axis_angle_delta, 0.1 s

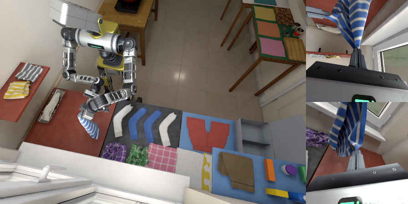R 477 9 1001, 95 -13 -28, 8 -77 64, 2. L 582 90 1171, 28 -68 -67, 96 24 16, 1. Base. Camera 780 551 1980, -43 -9 -90, -24 97 2

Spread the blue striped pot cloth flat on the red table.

right position: -0.2 -1.7 0.8; rotation: -0.90 0.14 0.40 8.6; gripper: 0.0
left position: -0.2 1.6 -0.6; rotation: 0.81 0.46 -0.36 0.1; gripper: 0.0
base: 0.0 0.0 0.0
